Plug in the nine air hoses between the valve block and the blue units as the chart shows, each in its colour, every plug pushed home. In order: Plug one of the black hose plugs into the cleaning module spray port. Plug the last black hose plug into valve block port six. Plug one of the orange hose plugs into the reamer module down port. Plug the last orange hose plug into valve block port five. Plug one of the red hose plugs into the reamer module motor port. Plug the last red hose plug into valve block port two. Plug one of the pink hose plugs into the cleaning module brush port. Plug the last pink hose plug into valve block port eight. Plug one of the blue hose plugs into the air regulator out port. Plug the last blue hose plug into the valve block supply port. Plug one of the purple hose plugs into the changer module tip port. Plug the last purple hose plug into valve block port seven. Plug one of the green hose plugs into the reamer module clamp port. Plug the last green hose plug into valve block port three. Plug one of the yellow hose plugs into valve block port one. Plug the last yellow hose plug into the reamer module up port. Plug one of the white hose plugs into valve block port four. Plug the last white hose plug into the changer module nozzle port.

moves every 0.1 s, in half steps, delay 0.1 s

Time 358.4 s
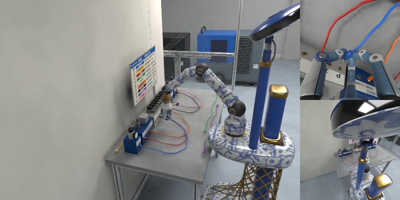C527 R514761666497600502473501404009t500484646i508510644m496508642e578654638

R459540497500470503500t500525486i479482482m516485486
R468534505501478502500t500527484i475480478m519484482
R484518505501488502500t500530481i473478474m522482478
Rt500529481i474479475m521482479
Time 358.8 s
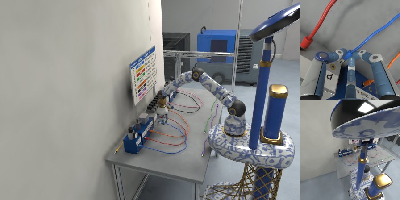C527 R507768666497600501490501401009t500484646i507510644m496508642e573661640

Rt500524486i480482483m516486486
Rt500523487i481483484m515486487
R497500503
R489498506500498500500
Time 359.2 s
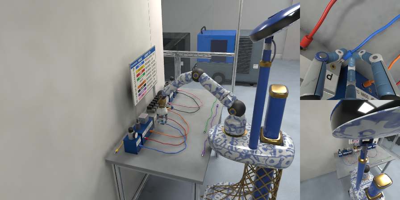C527 R507768666496600502490501401009t500484646i507510644m496507642e573661640

R479496509499496498500
R476498509
R482500507500498500500
R487500506
